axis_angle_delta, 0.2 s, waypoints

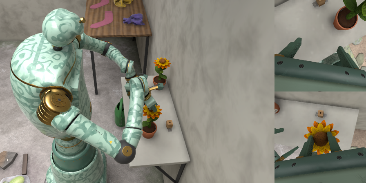R 469 -69 244, 40 17 -90, 39 -92 0, 39. L 423 87 144, 34 -29 -90, -64 -77 1, 100. Base. Camera 277 -825 1131, 10 70 -71, 99 -10 5

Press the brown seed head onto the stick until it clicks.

right position: 0.0 0.0 -0.6; rotation: 0.07 -0.98 -0.20 0.1; gripper: 2.9
left position: 0.0 0.0 0.0; rotation: 0.41 -0.91 -0.10 0.1
base: 0.0 0.0 0.0
